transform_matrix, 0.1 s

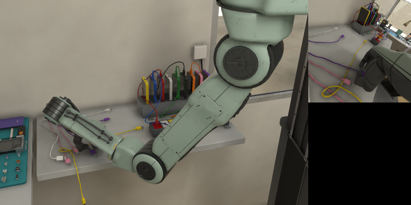R 495 -394 861, 13 -15 -98, -84 -54 -2, 5, tips 22 39 129, 24 74 131, 8 53 89, -14 49 80. Camera 285 672 1612, -2 -88 -47, -100 2 -1
matrix: 0.525 -0.842 0.127 0.495 -0.828 -0.540 -0.155 -0.394 0.199 -0.024 -0.980 0.861; gripper: 0.005; thumb: 0.022 0.039 0.129; index: 0.024 0.074 0.131; middle: 0.008 0.053 0.089; ring: -0.014 0.049 0.080

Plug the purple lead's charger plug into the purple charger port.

matrix: 0.512 -0.852 0.113 0.493 -0.837 -0.524 -0.156 -0.411 0.192 -0.014 -0.981 0.882; thumb: 0.022 0.039 0.128; index: 0.024 0.073 0.131; middle: 0.007 0.053 0.090; ring: -0.014 0.049 0.079
